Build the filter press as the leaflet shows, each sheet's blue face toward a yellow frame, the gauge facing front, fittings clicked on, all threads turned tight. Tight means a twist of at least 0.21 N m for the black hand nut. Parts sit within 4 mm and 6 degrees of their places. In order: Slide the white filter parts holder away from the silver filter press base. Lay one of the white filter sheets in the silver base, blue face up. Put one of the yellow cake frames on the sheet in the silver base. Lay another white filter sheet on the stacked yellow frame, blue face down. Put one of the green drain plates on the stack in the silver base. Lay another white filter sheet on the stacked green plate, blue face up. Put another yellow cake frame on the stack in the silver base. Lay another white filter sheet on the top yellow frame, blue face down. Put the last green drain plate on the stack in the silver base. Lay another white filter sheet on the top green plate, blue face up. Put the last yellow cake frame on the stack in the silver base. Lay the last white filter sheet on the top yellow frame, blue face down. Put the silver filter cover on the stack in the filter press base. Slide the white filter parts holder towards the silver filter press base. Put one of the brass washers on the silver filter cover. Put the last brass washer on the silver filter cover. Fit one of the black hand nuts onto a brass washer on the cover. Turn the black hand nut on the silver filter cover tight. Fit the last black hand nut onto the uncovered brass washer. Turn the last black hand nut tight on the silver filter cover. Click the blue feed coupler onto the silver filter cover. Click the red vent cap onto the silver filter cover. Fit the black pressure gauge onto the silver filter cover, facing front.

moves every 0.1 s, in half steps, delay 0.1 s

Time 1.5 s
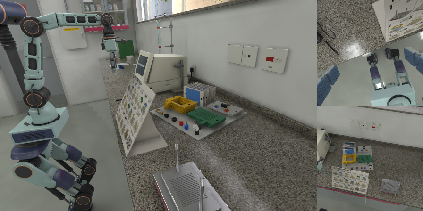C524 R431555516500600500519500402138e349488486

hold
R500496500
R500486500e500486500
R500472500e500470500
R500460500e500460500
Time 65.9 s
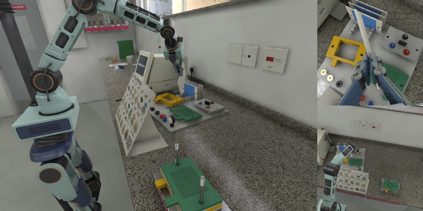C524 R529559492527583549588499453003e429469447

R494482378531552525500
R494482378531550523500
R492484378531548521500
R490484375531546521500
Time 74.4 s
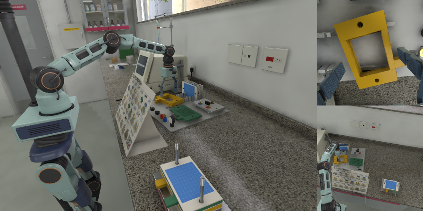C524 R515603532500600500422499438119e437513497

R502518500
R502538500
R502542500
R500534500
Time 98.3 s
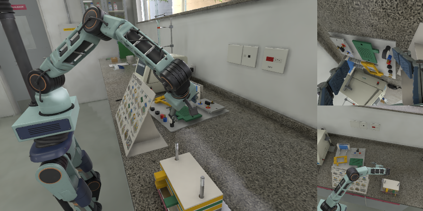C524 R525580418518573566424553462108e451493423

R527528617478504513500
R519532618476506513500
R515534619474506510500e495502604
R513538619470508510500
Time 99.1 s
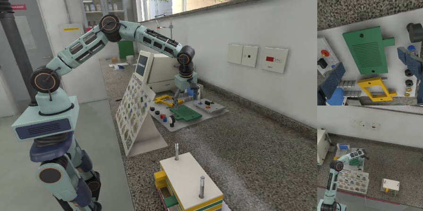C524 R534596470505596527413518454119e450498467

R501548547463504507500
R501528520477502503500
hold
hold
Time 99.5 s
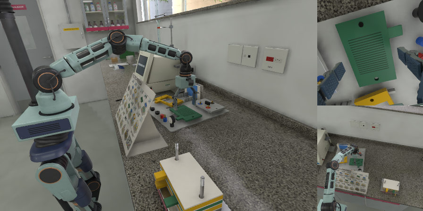C524 R535605482500600499411500454119e450513482

hold
R500520500
R500538500
R500544500500502502500
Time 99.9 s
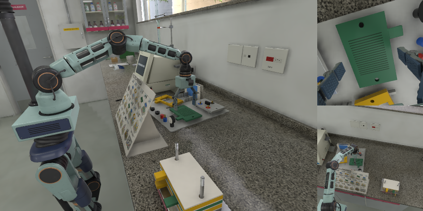C524 R535608481500600500411500454119e450515482

R500534500
R500520500
hold
hold
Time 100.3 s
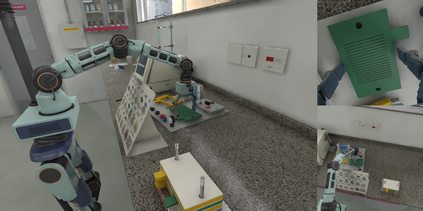C524 R535614481499600500411499455119e451518481

R500500500502500498480
hold
R500500500500500500500
hold
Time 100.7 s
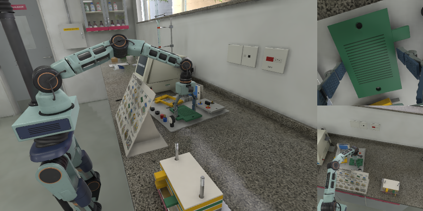C524 R535614481500600501411500455111e451517481

R500500500
Re499508506
hold
hold
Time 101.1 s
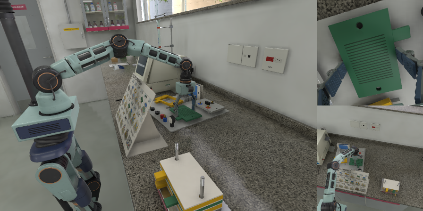C524 R535614481500600500411500455109e451518482

hold
hold
R500472500
R500442500
R500426498
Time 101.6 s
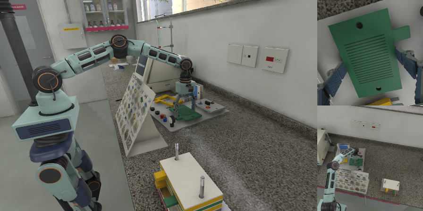C524 R535610481500600500411500455109e450515482

R499426490498500500500
R502430456492500499500
R502440419488500496500
R501454393489502494500
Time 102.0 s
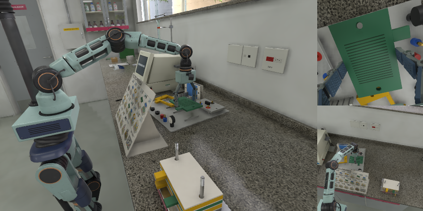C524 R535596478501600498411500455109e448509480

R503466385490504497500e499474476
R503472381490504497500e506482473
R504476377490502497500e507484469
R501476379490502497500
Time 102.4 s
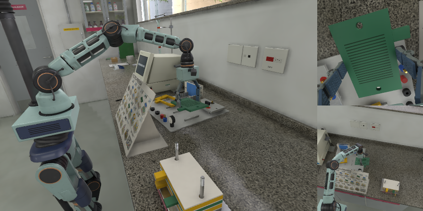C524 R536588452504599490410499457109e448502475

R503476379491504495500
R501476379493506495500
R499476381493504495500
R495474380493504495500
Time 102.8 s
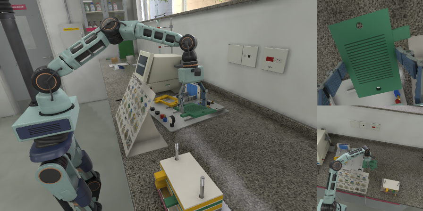C524 R536583425507598484409500459109e450498466

R489474381495504495500e508490459
R481474382497504495500
R474474385498504498500
R462472385500506500500
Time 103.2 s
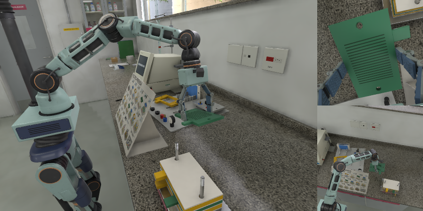C524 R534578399510598480408502462109e451495456

R453472392504506501500
R442474399508504501500
R433474403510504501500
R424482408514504502500
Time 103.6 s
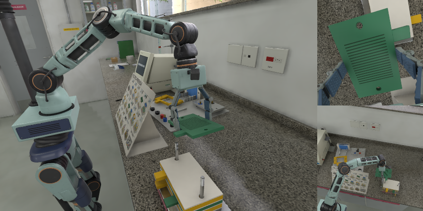C524 R523572374509598483406503465109e450490442

R418492411516504504500e488490430
R416506413515504508500e494504428
R418518421513502510500e498512429
R431522433511500510500e499516439
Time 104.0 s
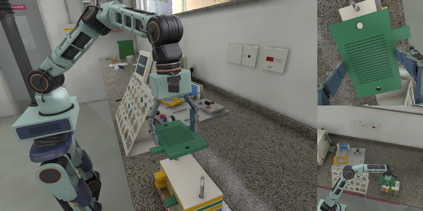C524 R504571352504600495405502469109e448488423

R449520450507500507500e500516456
R473512476
R491504493500500502500
hold
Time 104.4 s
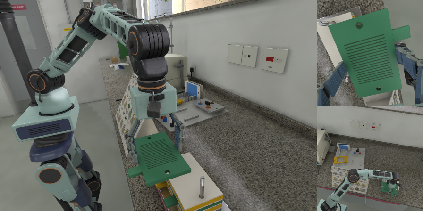C524 R494575343500600500405500469109e447490416

hold
R530500500
R561502501
R575504499
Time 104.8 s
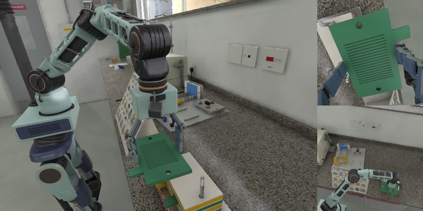C524 R497575343500600500405500468109e448492415

R577504499502500500500
R563504499
R545508498
R524512501
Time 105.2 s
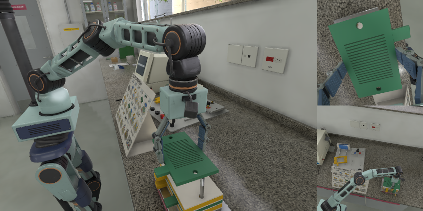C524 R512576343498600501405498468109e453505406

R506518501
R500526500
R500534500
R500554500
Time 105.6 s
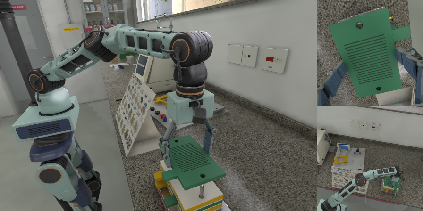C524 R516581344499600501405499468109e454509405

R500566500
R498560498
R500540498
R500518500
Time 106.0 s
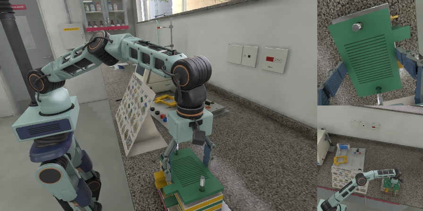C524 R516593343499600501405499468109e456513406

hold
hold
R500506500498500502512
hold
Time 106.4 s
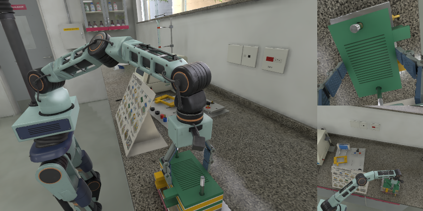C524 R516595343499600501405500468109e456514405

hold
R500498500
R500492500
R500464500
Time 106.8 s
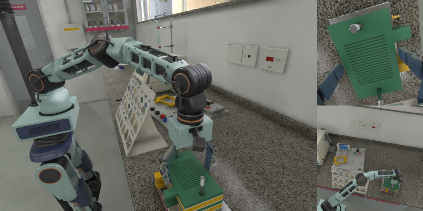C524 R515595343498600501405499468121e456514406

R500434502500498500500
R501418510500488498500e491468509
R505418523501472496500e493462517
R511438548503454494500
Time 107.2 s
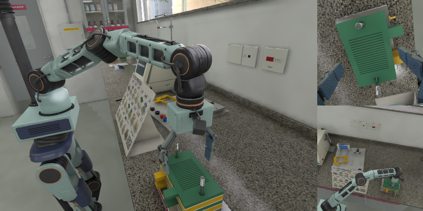C524 R515584344499600501406499465121e455509406

R514464571503440494500
R520478596503436494500
R526484615501436494500
R527490621501442494500
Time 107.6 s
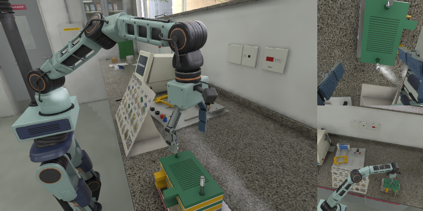C524 R519574359503600503429504430121e452498417

R526494625501448494500
R525498621501452494500e486470567
R524500625501454494460
R523500623501456494460
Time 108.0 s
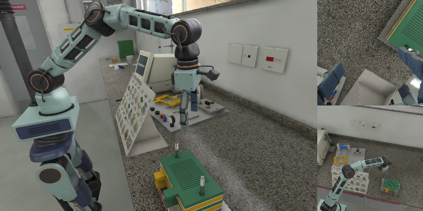C524 R524572386507600505464507407121e449488433

R523498623501454492460
R522500625501454490460
R522500626501454490460
R522502625499454490460
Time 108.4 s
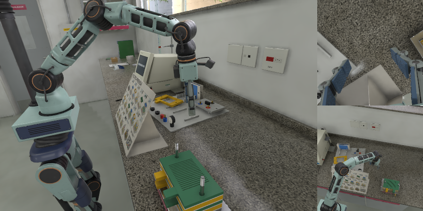C524 R529572414510599508499508400086e444483444

R522504625498452488460e485492546
R520504624498452488466
R520504626498452488500
R522504625498452486500
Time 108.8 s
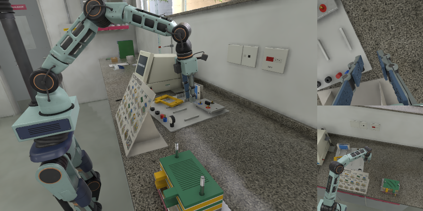C524 R534573442515598511535505406029e441481454

R521506622496452483500
R520506624496454483500
R518506626494454483500
R518506626494456483500e495514546
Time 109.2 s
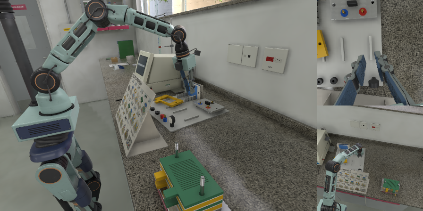C524 R538574469522597514566496425024e439482461

R516506624494458483500
R518506626493456481500
R519506622491456478500
R516508624491454477500
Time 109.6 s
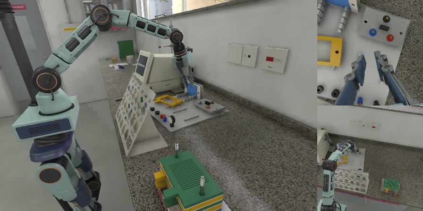C524 R542576497529594517586482452024e439486471

R516510624489452476500
R521516620486450474500
R525522617484446469500
R528528601482446469500
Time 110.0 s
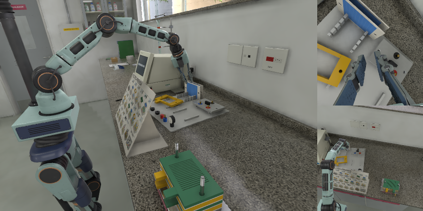C524 R546578524538590521592463489024e440494480

R528532585480446469500
R526532560484456473500
R522526542487468478500
R513514520494482487500
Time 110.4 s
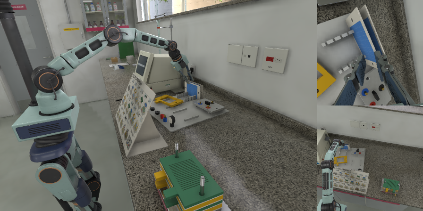C524 R552585544548584525579446530024e443505487

hold
R503500496500500498500
R500500498
R500504500
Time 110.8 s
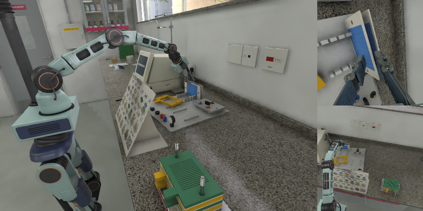C524 R554586546551582526573442538024e443507488

R507516505
R517530511500502500500
R521534511
R519528509
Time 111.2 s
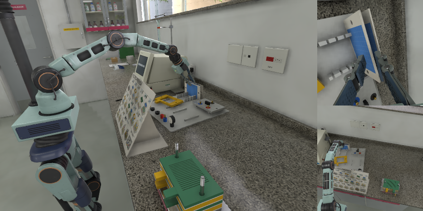C524 R555590548551582526573443537024e445512488

R510514503
hold
hold
hold
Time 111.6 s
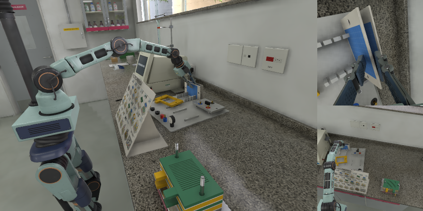C524 R558594549551582526573443537024e447518489

hold
R500500500500500500486
hold
hold
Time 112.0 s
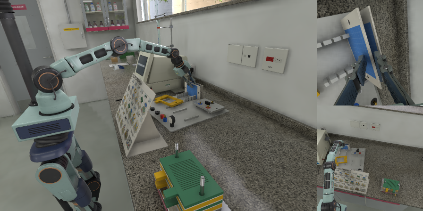C524 R558594549551582526573442537016e447518489

hold
hold
R504500503502500498497
hold
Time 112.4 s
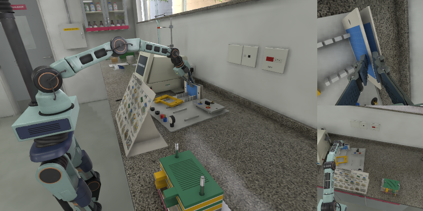C524 R557594549551582526573443538012e447518489

hold
hold
hold
R508500503
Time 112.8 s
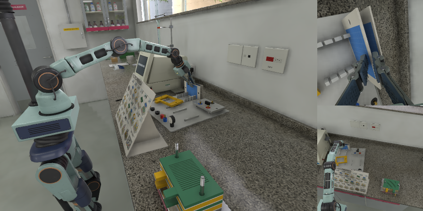C524 R557594549551582526573443538012e447518489

R509496505
R509484505
R508470503
R506462501
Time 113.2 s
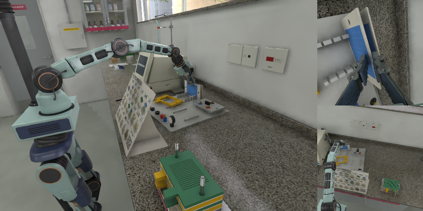C524 R558591549550583526574444538013e447519488

R506468501501502496490
R506480503
hold
hold
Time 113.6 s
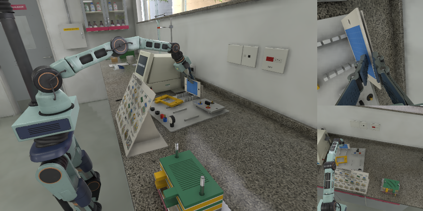C524 R557587549550583525574444538012e447518488

R508496503
R506488503
R502480500505502495500
R492470497
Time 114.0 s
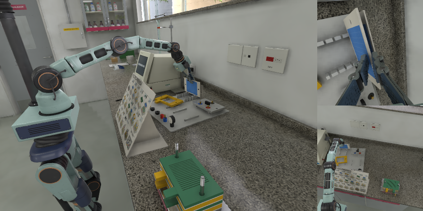C524 R556586548549584525574445539010e447516488

R479468491e463424503
R462470482505504497500e456414500
R455468473508508499500e453410489
R456464457521524509500
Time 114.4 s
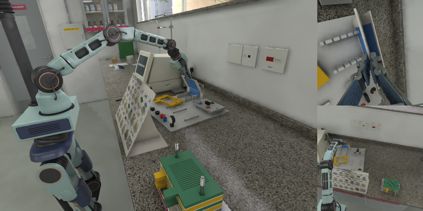C524 R549579544550583526575444535003e439499487

R456464443531538521500
R460462429534546527500
R467464422536548530500
R472468411536550531500
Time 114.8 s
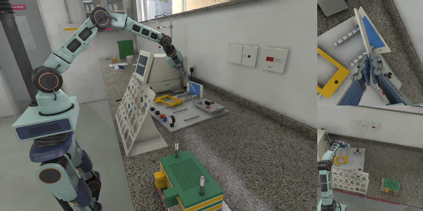C524 R540571529546583532588454494003e432483476

R478468398536550531500
R484470387534550529500
R489474383532550527500
R492476378533548525500
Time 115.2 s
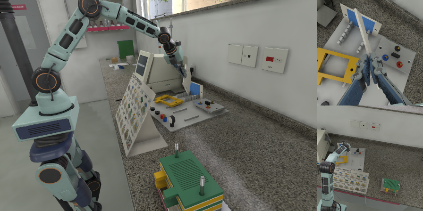C524 R537566508542583537586477455003e430475464

R492476376531546523500e484472443
R490478377531544521500e483476451
R490478377529546520500e483480449
R488478377530544518500e483484449
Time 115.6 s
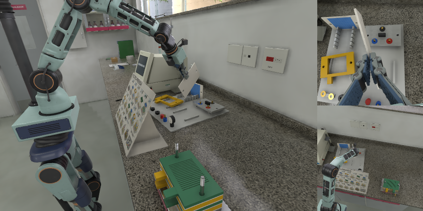C524 R535561481543580542566505425003e426468451

R486480377530542516500
R484482374530542516500
R484484376530542516500
R482486374532542515500
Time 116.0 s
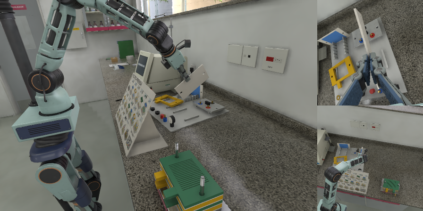C524 R531556453547575546536531412003e422464440

R482488376533540511500
R480492374533540509500
R479496378531536507500
R478498375531536507500
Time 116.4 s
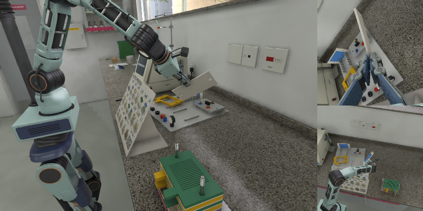C524 R527554425556567548505555417003e421464430

R476500375532534505500
R473502377530532500500
R472504375531532496500
R469506380529528494500e512524443
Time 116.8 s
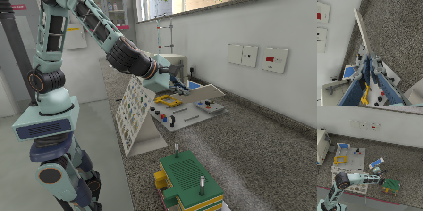C524 R521554398567557547485574434003e422466418

R465508380529526494500e513530439
R461514381531526492500e510536431
R457520381532526488500
R456530384532526487500
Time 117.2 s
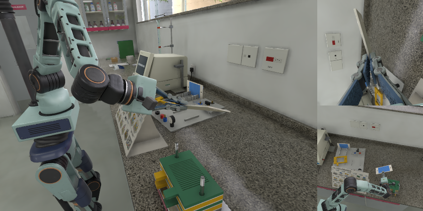C524 R513557371579542544478588457003e424473404

R455542392533524485500
R457560405533522483500
R461576418531522482500
R470574439527518484500
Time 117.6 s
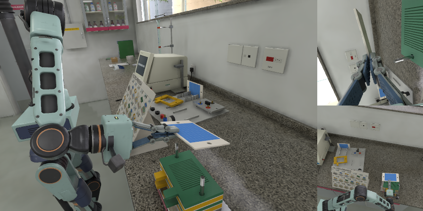C524 R503568348590521537483597484003e425487384

R479560463518512488500
R490534484509508495500
R499512496
R500500502500500500500
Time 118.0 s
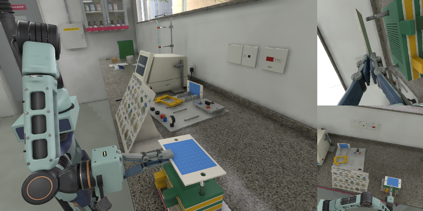C524 R500579341594510531490599497003e424502372

hold
R500500500
R502502500
R501510504
R501520508500500502500
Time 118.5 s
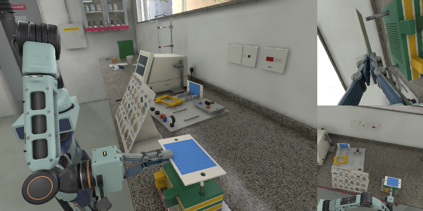C524 R500579341594510532490599497003e424502371

R499526506
R500526502
R500536498498500502500
R500546498
